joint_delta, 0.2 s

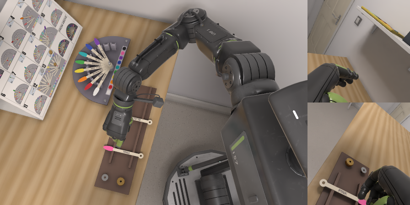R joints 10 60 -21 123 72 -64 -21, 365 -223 86, -1 0 -100, 53 85 -1, 5, tips 18 32 107, 18 62 108, 6 43 74, -10 40 66, -22 39 59. L joints 62 41 -43 139 22 -99 136, 492 130 412, 71 -62 -35, -65 -76 3, 96, tips 15 12 123, 21 -106 124, 4 -106 125, -13 -107 122, -28 -104 102. Torso joints 472. Base. Camera 309 59 1035, -6 -37 -93, -98 18 -1

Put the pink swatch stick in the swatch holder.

R540430432500448475498499t500500500i500500500m500500500r500500500l501500500 L500500500501500500500500 B500500500
